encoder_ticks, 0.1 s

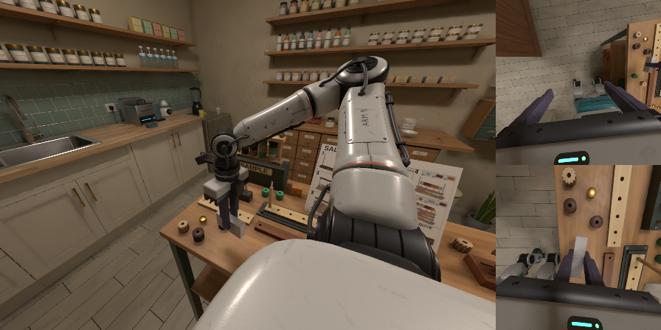R joints -4 120 -6 126 -70 65 41, 327 -382 127, 0 0 -100, -17 -99 0, 25. L joints 161 10 -126 67 -21 108 -135, 364 85 492, 0 0 -100, 0 -100 0, 128. Torso joints 388. Base. Head -63 29. Camera 112 -81 525, 40 -78 -48, -89 -45 0
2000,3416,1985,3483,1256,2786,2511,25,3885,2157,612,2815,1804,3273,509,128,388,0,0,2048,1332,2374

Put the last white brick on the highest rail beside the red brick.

2212,3435,1818,3481,1300,2843,2388,0,3886,2159,612,2818,1803,3272,509,128,389,0,0,2048,1332,2374
